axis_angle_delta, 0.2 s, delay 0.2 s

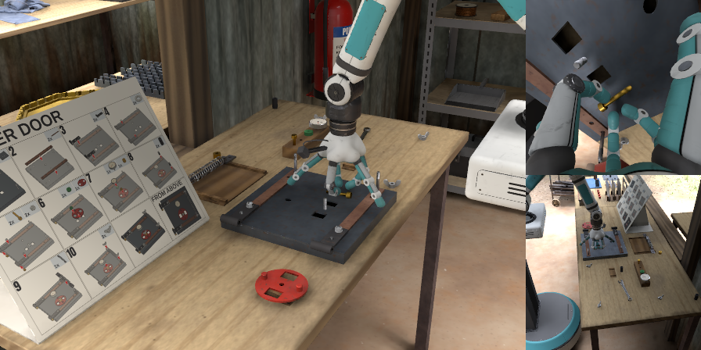R 489 -12 41, 0 0 -100, 0 -100 0, 25, tips 0 -20 133, 112 -36 129, 12 16 132, -12 17 133, -111 -36 130. Base. Camera -25 1143 704, 48 -76 -44, -85 -52 -3

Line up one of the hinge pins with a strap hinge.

position: 0.0 0.0 -0.7; rotation: 0.30 -0.44 0.84 0.8; gripper: 2.4; thumb: 0.0 0.0 0.0; index: 0.0 0.0 0.0; middle: 0.0 0.0 0.0; ring: 0.1 -0.1 -0.1; little: -0.2 0.0 -0.2
